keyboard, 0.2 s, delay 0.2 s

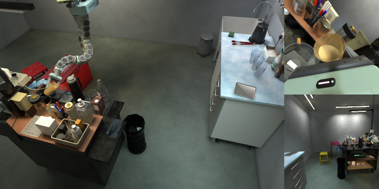R -929 1222 1289, -17 39 -91, -55 -80 -24, 79. Base. Camera 2230, -4 72 69, 100 5 0

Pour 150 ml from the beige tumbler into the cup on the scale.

> r1 k1 j2 x10
